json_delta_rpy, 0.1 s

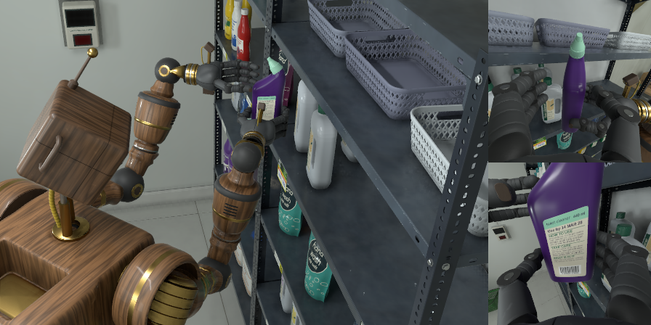R 681 -116 263, 95 31 -1, 31 -95 -2, 78, tips 0 -49 145, 23 46 147, 0 46 147, -23 46 147. L 684 -57 346, 34 -94 0, -94 -34 0, 72, tips 0 45 145, 23 -44 147, 0 -44 147, -23 -44 147. Camera -641 -838 1094, 72 43 -55, 53 -85 3

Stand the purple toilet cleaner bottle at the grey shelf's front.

{"right": {"position": {"x": -8.1, "y": -14.3, "z": -12.8}, "rotation": {"roll": -0.5, "pitch": -0.2, "yaw": -2.6}, "grip": 0.50}, "left": {"position": {"x": -3.8, "y": 16.2, "z": 2.0}, "rotation": {"roll": 0.1, "pitch": -0.3, "yaw": 0.5}, "grip": 0.58}}
